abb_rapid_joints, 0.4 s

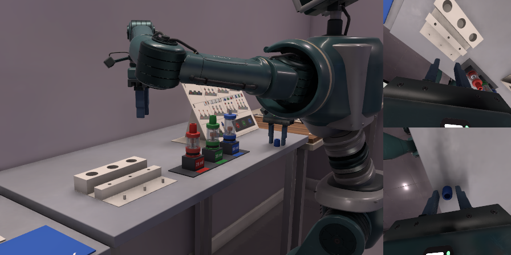R joints 70 80 -89 131 -105 78 142, 314 -312 20, 0 0 -100, 100 0 0, 40. L joints 108 66 -92 107 -79 101 -108, 420 320 216, 0 0 -100, 50 -87 0, 36. Torso joints 404. Base. Camera -305 1053 406, 59 -78 -22, -79 -61 0
T_ROB_R: MoveAbsJ [70.3,79.9,-89.2,130.5,-104.8,78.4,141.9], vmax, fine, tool0;
T_ROB_R: g_MoveTo 40.2;
T_ROB_L: MoveAbsJ [107.7,65.6,-92.2,107.1,-78.9,101.1,-107.6], vmax, fine, tool0;
T_ROB_L: g_MoveTo 36.0;
Set_torso [403.9];
Set_base [0.0,0.0,0.0];

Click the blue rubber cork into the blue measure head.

T_ROB_R: MoveAbsJ [69.9,79.8,-89.4,130.4,-105.2,78.0,142.1], vmax, fine, tool0;
T_ROB_R: g_MoveTo 0.2;
Set_base [0.2,-0.2,0.0];
